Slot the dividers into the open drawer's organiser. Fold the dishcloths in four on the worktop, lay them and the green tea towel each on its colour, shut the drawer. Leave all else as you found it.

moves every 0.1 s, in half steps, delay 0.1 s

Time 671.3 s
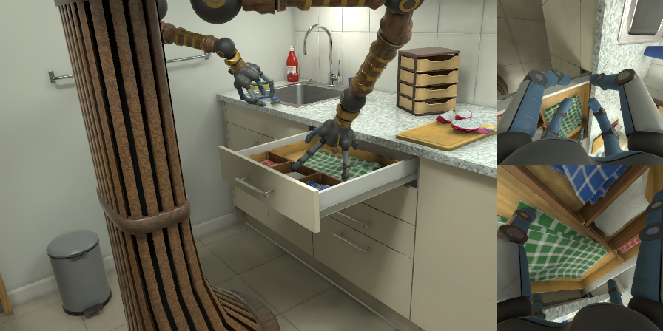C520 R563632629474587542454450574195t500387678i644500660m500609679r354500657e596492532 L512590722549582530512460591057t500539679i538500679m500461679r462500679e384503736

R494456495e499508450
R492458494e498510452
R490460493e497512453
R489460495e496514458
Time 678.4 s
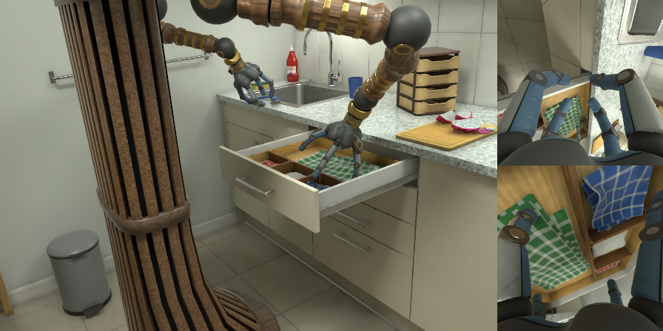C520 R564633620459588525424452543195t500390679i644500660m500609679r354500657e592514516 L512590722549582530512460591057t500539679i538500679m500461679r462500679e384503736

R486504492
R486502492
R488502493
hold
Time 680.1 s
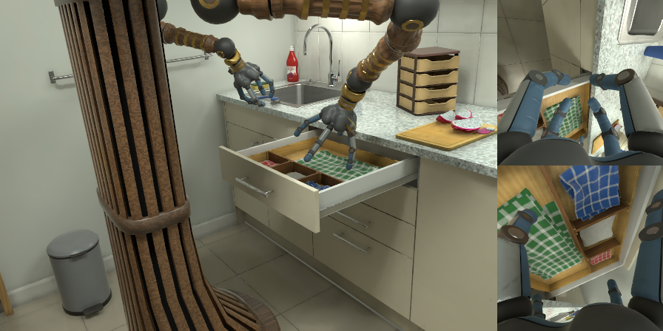C520 R559617618461589525426454549195t500390679i644500660m500609679r354500657e594500512 L512590722549582530512460591057t500539679i538500679m500461679r462500679e384503736

R479460485498504496500e502460497
R477460483498504496500e502458494
R476462482498506496500e501458496
R471464479497506498500e499460494 Le506500502
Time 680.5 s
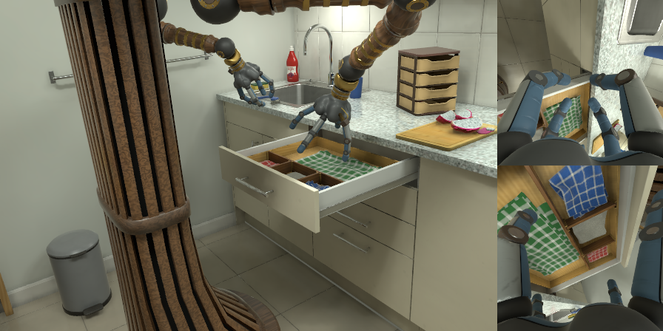C520 R555608615465590525427457553195t500390679i644500660m500609679r354500657e595490511 L512590722549582530512460591057t500539679i538500679m500461679r462500679e384503736

R471464476497504498500e499462492
R472468477498504499500e498466493
R474472481498504499500
R481482486498502499500
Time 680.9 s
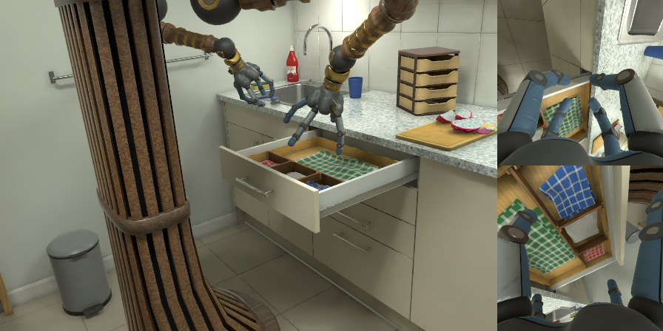C520 R549601611468592525428460556195t500390679i644500660m500609679r354500657e594481509 L512590722549582530512459591057t500539679i538500679m500461679r462500679e384503736

R487490491498502499500
hold
R498498496
hold
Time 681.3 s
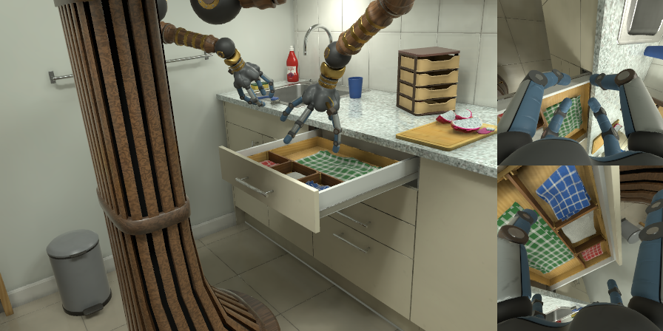C520 R547599609469592524428461558195t500390679i644500660m500609679r354500657e594477509 L512590722549582530512460591057t500539679i538500679m500461679r462500679e384503736

hold
Rt500501500i503500497r500500501
Rt500521508i490500508m500491504r510500509
Rt500560512i453502527m500464511r550502529
Rt500595501i421504530m499436511r585503533
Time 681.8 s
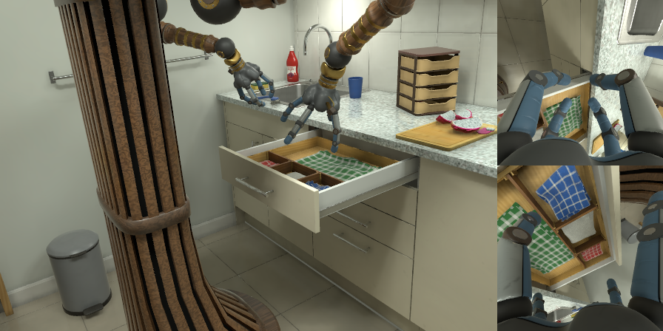C520 R547599609469592524428461558181t500404685i636500666m500604681r360500663e594477509 L512590722549582530512460591057t500539679i538500679m500461679r462500679e384503736

Rt500610473i413505519m499440506r594503521
Rt500574471i442503506m499453499r563502506
Rt500533481i470501499m500477498
Rt500507495i483500498m500493500r515500498
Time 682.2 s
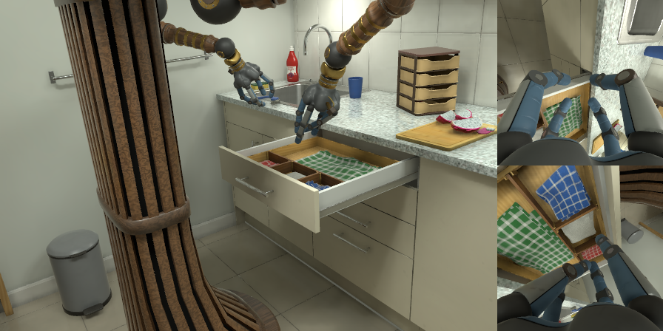C520 R547599609469592524428461558000t500523664i545505691m499534690r459504691e594477509 L512590722549582530512460591057t500539679i538500679m500461679r462500679e384503736

Rt500499501i457498485m500467486r540498485
Rt500487506i417495417m500423416r583496417
Rt500476503i449496355m501450353r551498353
Rt500471499i502498350m502486341r499500347
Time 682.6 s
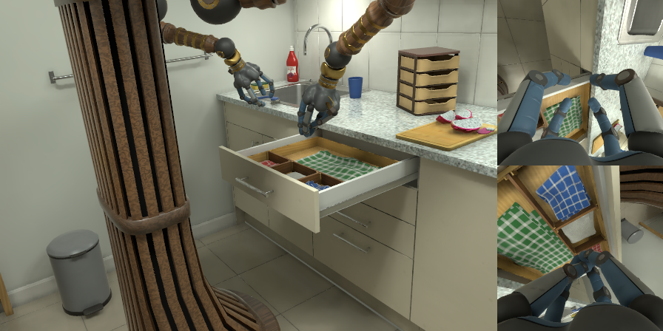C520 R547599609469592524428461558000t500517667i507502677m499521685r495499676e594477509 L512590722549582530512460591057t500539679i538500679m500461679r462500679e384503736

Rt500474502i501502352r494506350
Rt500485504i503505356m502498349r491513354
Rt500487512i507507361m505506357r485518357
Rt500487517i510505366m514518366r488517361
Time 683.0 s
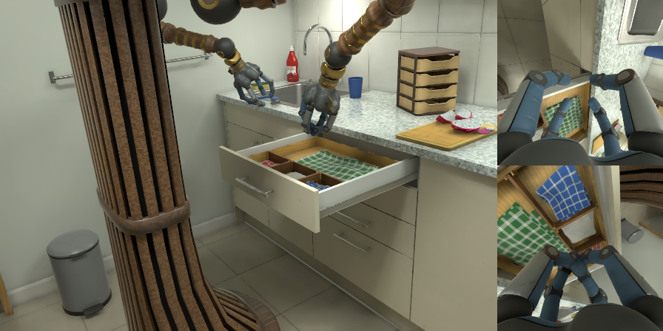C520 R547599609469592524428461558000t500503645i500498661m487498659r501485664e594477509 L512590722549582530512460591057t500539679i538500679m500461679r462500679e384503736

Rt500486519i511504368m514515369r483517361 B499500500
Rt500485520i512504369m515513370r483515362 B494503500
Ri513503370m514518369 B484509500
Rt500485521m515519370r483514363 B472515500
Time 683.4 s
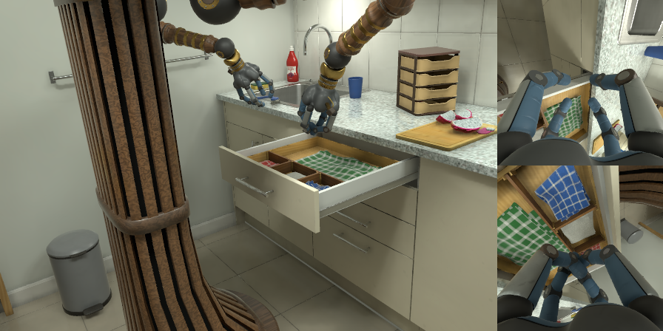C520 R546600609469592524429461558000t500502641i499499658m487498656r501485661e593477509 L511590722548582530512460591057t500539679i538500679m500461679r462500679e383503736

Ri515502371m515516369r483514364 B462521500
Rt500485522m514518371r483512365 B454525501
Rt500484523i517501373m516518370 B448528501
Rt500484523i517500373m513517372r483510366 B445529500
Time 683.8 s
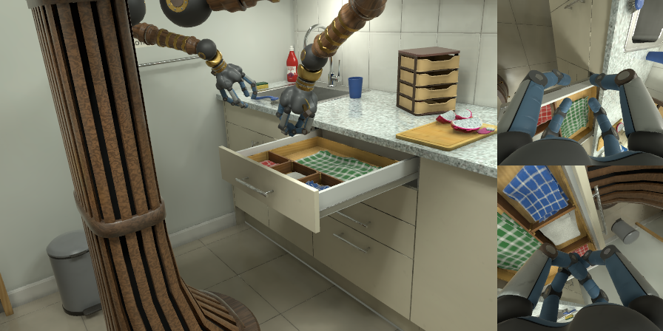C520 R525599608469592524428461558000t500502638i499500655m486499655r502486658e576477507 L489590720548582531511459591057t500539679i538500679m500461679r462500679e365502735

Rt500484523m514520372 B446530500
Rm513521372r483509367 B448528500
Ri517499374m514519372 B453526501
Rt500485524m512520372r483508368 B460522501
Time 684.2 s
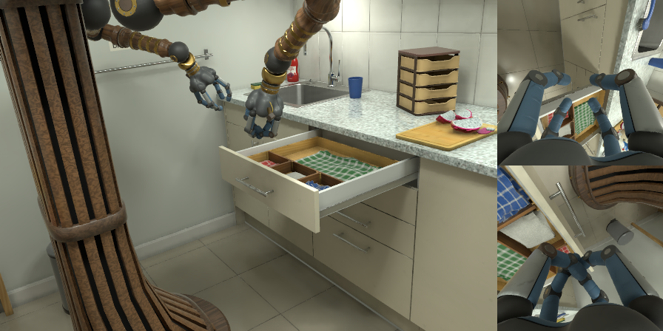C520 R495599606469592524428461558000t500501636i498500654m486500653r502487657e543477506 L460590719549582530511460591057t500539679i538500679m500461679r462500679e332503733

Ri517498375m513518373r483509368 B469517500
Rm512520372r483508368 B479511500
Rt500484524m512518373r483509369 B490505500
Rt500484523m511517374r483508369
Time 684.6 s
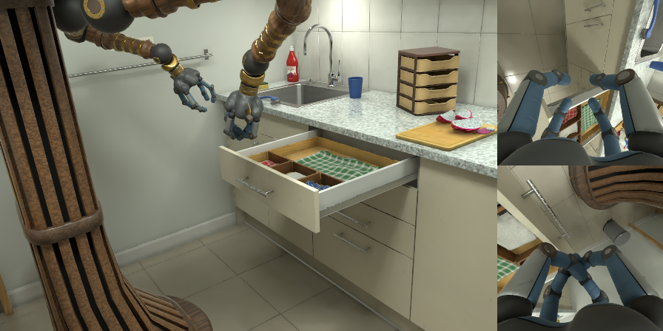C520 R484599606470592524428461558000t500502635i498501653m486500653r503487656e532477505 L448590718549582530511459591057t500539679i538500679m500461679r462500679e322503733

Rm511516374r483509369
Rt500485524m511517373r484508369
Rt500487523m511513372r484508369
Rm510515374r484507369
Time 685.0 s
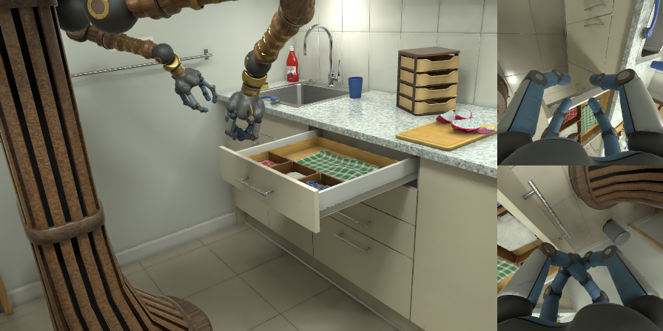C520 R485600606469592524428461558000t500500634i498502653m486501653r503488656e532477505 L450590718548582530512460591057t500539679i538500679m500461679r462500679e322503733

Rt500487522i517496375m511513372r484508369
Rt500487524m510515374r484507369
Rt500487523m510513372r484508369
Rt500488522m509515374r484507369
